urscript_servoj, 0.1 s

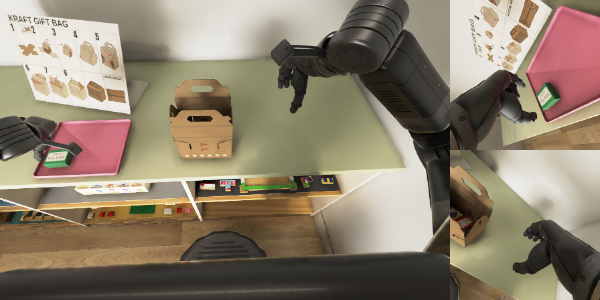R joints 62 43 -42 127 52 -105 54, 430 -171 1054, 0 0 -100, 100 10 0, 70, tips 15 4 124, 21 89 125, 4 90 125, -12 90 121, -27 92 108. L joints 53 85 -73 115 26 -65 43, 410 518 900, -4 57 -82, -100 -5 1, 44, tips 15 -6 124, 15 -87 125, 6 -43 74, -10 -40 66, -22 -40 59. Torso joints 313. Base. Head -2 57. Camera 74 -1 1389, 52 -2 -85, -4 -100 0
servoj([1.0802, 0.7483, -0.7373, 2.2253, 0.9067, -1.8354, 0.9432]) # right
rq_move(69) # right
set_thumb([0.015, 0.004, 0.124]) # right
set_index([0.021, 0.089, 0.125]) # right
set_middle([0.004, 0.090, 0.125]) # right
set_ring([-0.012, 0.090, 0.121]) # right
set_little([-0.027, 0.092, 0.108]) # right
servoj([0.9209, 1.4837, -1.2691, 2.0122, 0.4537, -1.1371, 0.7461]) # left
rq_move(137) # left
set_thumb([0.015, -0.006, 0.124]) # left
set_index([0.015, -0.087, 0.125]) # left
set_middle([0.006, -0.043, 0.074]) # left
set_ring([-0.010, -0.040, 0.066]) # left
set_little([-0.022, -0.040, 0.059]) # left
set_torso([0.313])
set_base([0.000, 0.000, 0.0000])
set_head([-0.0400, 0.9932])

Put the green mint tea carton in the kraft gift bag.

set_thumb([0.015, 0.005, 0.124]) # right
set_index([0.021, 0.088, 0.125]) # right
set_ring([-0.012, 0.089, 0.121]) # right
servoj([0.9087, 1.4782, -1.2757, 2.0031, 0.4206, -1.1369, 0.7796]) # left
set_index([0.015, -0.088, 0.125]) # left
set_little([-0.021, -0.040, 0.058]) # left
set_base([0.000, 0.000, -0.0002])
